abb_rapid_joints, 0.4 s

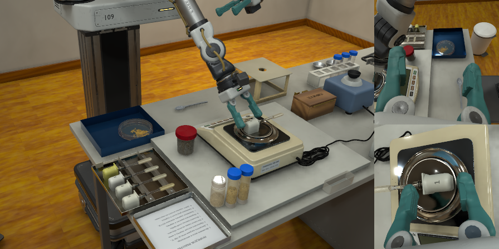R joints -28 70 -6 69 -34 0 -124, 637 65 132, 62 21 -75, 16 -98 -14, 49. L joints 69 40 49 118 -143 -65 -152, 396 155 335, 5 -92 -38, -95 7 -30, 72. Torso joints 731. Camera 1298 -547 657, -71 46 -53, 52 85 3
T_ROB_R: MoveAbsJ [-27.8,70.0,-6.2,69.0,-34.5,0.2,-123.9], vmax, fine, tool0;
T_ROB_R: g_MoveTo 48.6;
T_ROB_L: MoveAbsJ [69.0,40.2,49.4,118.5,-142.6,-65.1,-152.5], vmax, fine, tool0;
T_ROB_L: g_MoveTo 72.0;
Set_torso [731.0];

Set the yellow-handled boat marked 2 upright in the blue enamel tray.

T_ROB_R: MoveAbsJ [-29.6,58.9,-9.6,82.4,-34.4,-3.5,-122.9], vmax, fine, tool0;
T_ROB_R: g_MoveTo 45.6;
T_ROB_L: MoveAbsJ [69.1,40.2,49.5,118.5,-142.6,-65.1,-152.5], vmax, fine, tool0;
